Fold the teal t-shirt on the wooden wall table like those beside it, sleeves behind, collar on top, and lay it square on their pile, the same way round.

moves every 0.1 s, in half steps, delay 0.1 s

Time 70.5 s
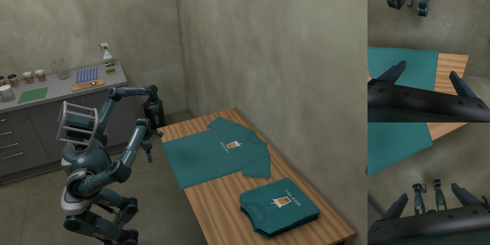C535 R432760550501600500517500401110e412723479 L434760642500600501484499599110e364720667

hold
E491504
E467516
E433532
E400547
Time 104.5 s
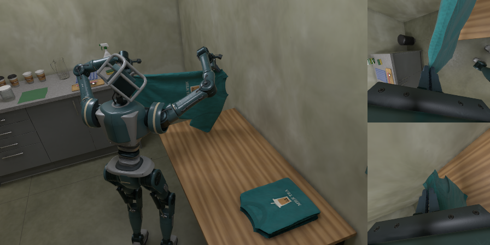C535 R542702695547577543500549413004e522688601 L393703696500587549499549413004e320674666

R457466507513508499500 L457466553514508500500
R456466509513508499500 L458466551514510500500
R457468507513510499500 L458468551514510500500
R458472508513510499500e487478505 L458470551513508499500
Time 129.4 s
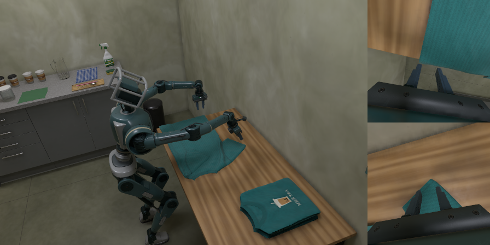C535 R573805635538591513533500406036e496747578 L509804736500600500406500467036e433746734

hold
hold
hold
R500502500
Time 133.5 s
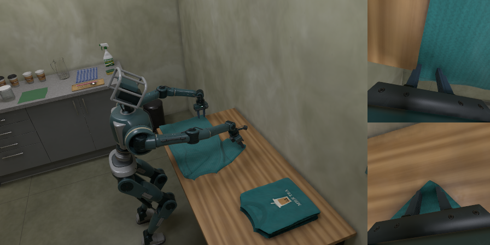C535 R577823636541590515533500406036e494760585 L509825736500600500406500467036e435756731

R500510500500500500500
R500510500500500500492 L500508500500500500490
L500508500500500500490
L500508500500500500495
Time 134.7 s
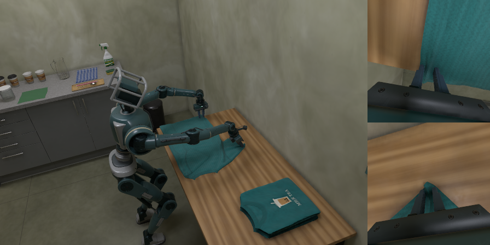C535 R577823636542590515534500406016e494760585 L509825736500600500406500467018e435756731

hold
R501510498499500502496 L501510503502500501493
hold
R498510499499500502495 L500508500499500502494
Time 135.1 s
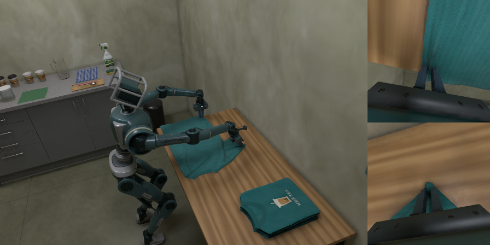C535 R577823636541590515534500406013e494760585 L509825736500600500406500467011e435756731

L500508500499500502494
R500512500498500499497
hold
R498510499499500502500 L499510502
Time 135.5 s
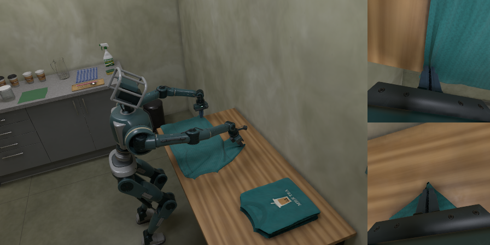C535 R577823636542590515534500406004e494760585 L509825736500600500406500467003e435756731

hold
R501512498499500502497
hold
hold
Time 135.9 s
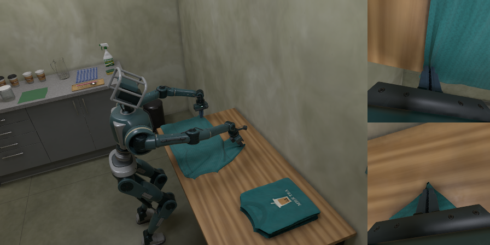C535 R577823636541590515534500406003e494760586 L509825736500600500406500467003e435756731

R499510497
hold
hold
R500512500
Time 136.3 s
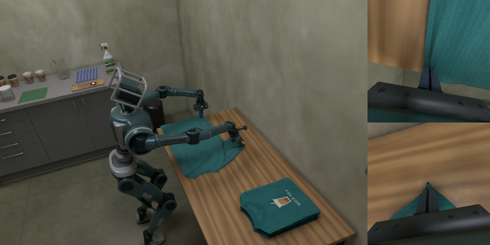C535 R577823636541590515534500406003e494760585 L509825736500600500406500467003e435756731

hold
hold
R499510497
hold
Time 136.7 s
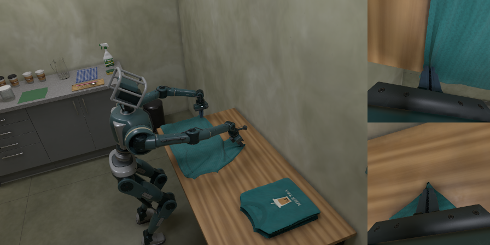C535 R577823636541590515534500406003e494760585 L509825736500600500406500467003e435756731

R501512498
hold
hold
hold
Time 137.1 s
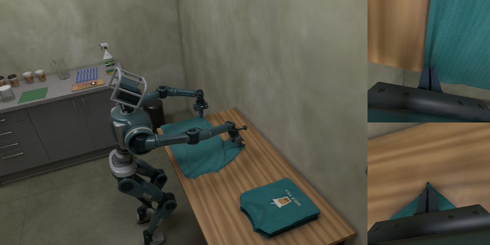C535 R577823636541590515534500406003e494760585 L509825736500600500406500467003e435757731

hold
R498510499
hold
R501512498
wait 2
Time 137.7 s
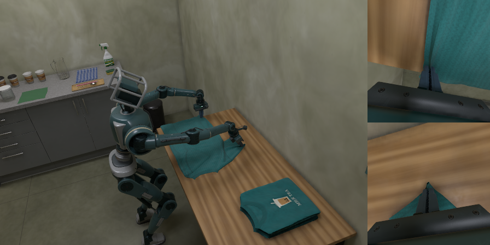C535 R577823636541590515534500406003e494760585 L509825736500600500406500467003e435756731

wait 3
R499510497
hold
R500512500
hold
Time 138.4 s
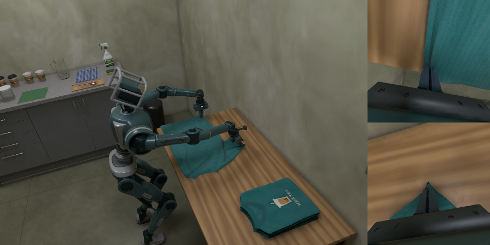C535 R577823636541590515534500406003e494760585 L509825736500600500406500467003e435756731

hold
hold
R499510497
hold
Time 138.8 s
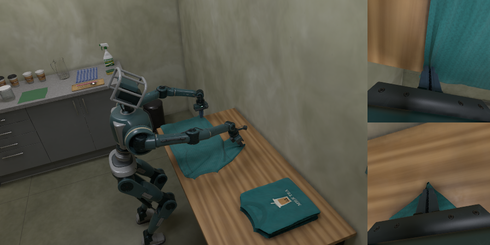C535 R577823636541590515534500406003e494760586 L509825736500600500406500467003e435757731

R501512498
hold
hold
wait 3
R499510497
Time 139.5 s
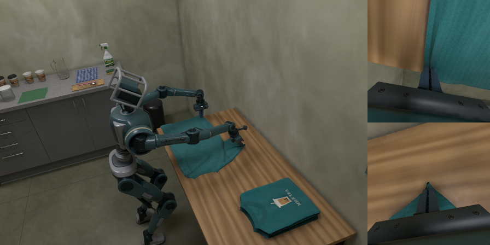C535 R577823636541590515534500406003e494760585 L509825736500600500406500467003e435757731

hold
R500512500
hold
hold
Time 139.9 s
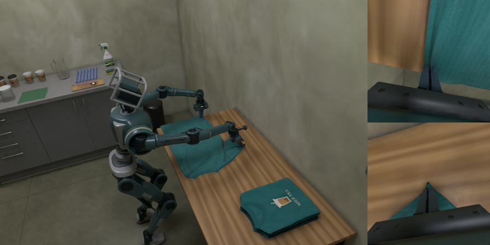C535 R577823636541590515534500406003e494760585 L509825736500600500406500467003e435756731

hold
R499510497
hold
hold
R499508497499502502500 L497508501500502500500
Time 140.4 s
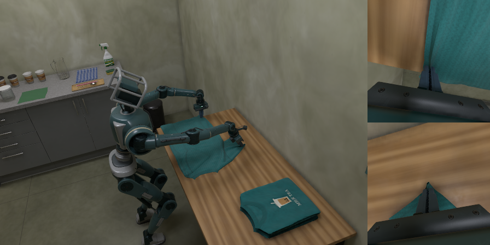C535 R577823636541590515534500406003e494760585 L509825736500600500406500467003e435756731

R499504497
R495496496497502501500 L497504501
R493488495 L496500501500500500500
R491476497 L494496500501500498500
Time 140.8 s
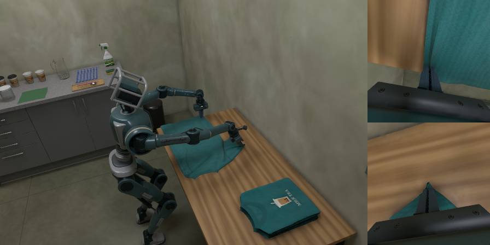C535 R576823636541590514533500406003e495759584 L509825736500600500405500468003e435756732

R486468497 L494490498501500496500
R483460494 L494486498501500496500
R477456492 L492482497502500494500
R470452489 L489482496503500492500
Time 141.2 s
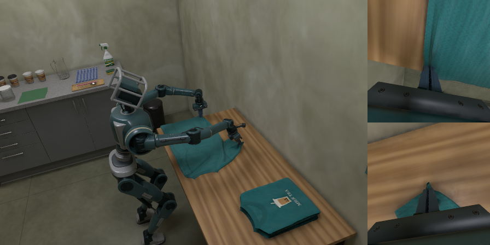C535 R574816635541590514533499405003e496754578 L508823735502600501405502468003e432755734

R462450487 L485480495503500492500
R458448485501500503500 L485480495503500491500
R455452484 L483480494503500491500
R448456484 L481482493504500489500
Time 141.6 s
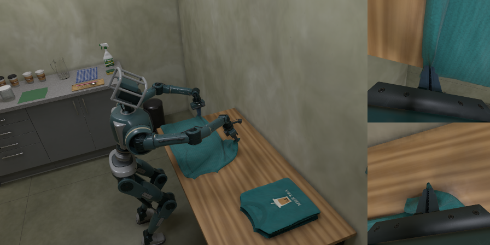C535 R566805632541590514533500405003e497745566 L505819734509600503406509468003e426752739

R446458483499500502500 L479482493504500489500
R443462482 L479486493504500489500
R441468481 L477488492505500487500
R440474479 L478488490503500486500
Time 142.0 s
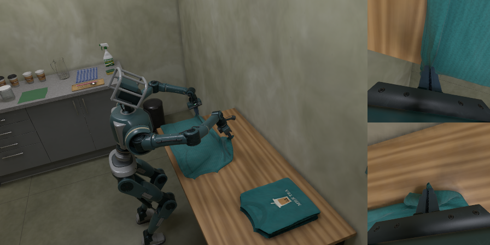C535 R554796629540590514533500405003e495739556 L501815733517598506407518468003e418750744

R438478478499500502500 L477488492503500486500
R435484479 L477492492505500485500
R433488479 L475494491505500485500
R433494479499500502500 L475496491505500487500
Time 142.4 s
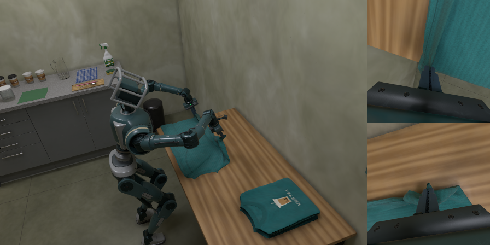C535 R541791624540591514533500406003e492735546 L496813731527596509409529469003e409749748

R433500479e485490465 L475498491505500487500
R436508478e485492469 L475502491505500487500
R436512478499500502500 L475504491505500487500
R438518478 L477506492505500487500
